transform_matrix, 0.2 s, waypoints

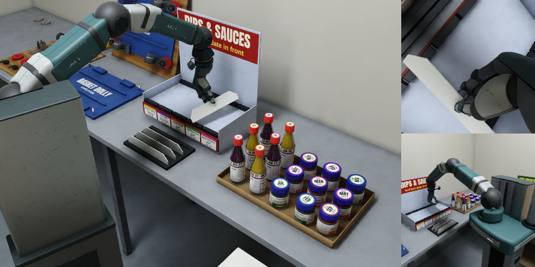R 142 -637 142, -58 -20 -79, 79 10 -60, 0, tips 16 40 125, 24 54 125, 7 53 126. Base. Camera -999 79 963, 70 -41 -58, -52 -85 -3
matrix: -0.200 0.793 -0.575 0.142 0.975 0.102 -0.197 -0.637 -0.097 -0.600 -0.794 0.142; gripper: 0.000; thumb: 0.016 0.040 0.125; index: 0.024 0.054 0.125; middle: 0.007 0.053 0.126
base: 0.000 0.000 0.000

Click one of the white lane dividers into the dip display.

matrix: -0.305 0.767 -0.565 0.139 0.951 0.217 -0.220 -0.648 -0.046 -0.604 -0.795 0.135; thumb: 0.016 0.051 0.121; index: 0.023 0.050 0.123; middle: 0.006 0.047 0.123
